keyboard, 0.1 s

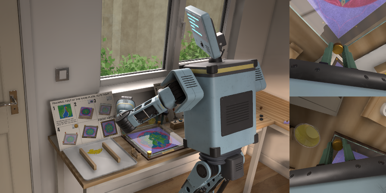R 178 1003 1965, 0 100 1, 94 0 -33, 25. L -55 1003 1808, 0 100 0, -31 0 -95, 25. Base. Camera 1051, 3 38 92, 100 -8 0

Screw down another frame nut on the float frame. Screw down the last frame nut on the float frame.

R> e12 x25 L> e12 x25
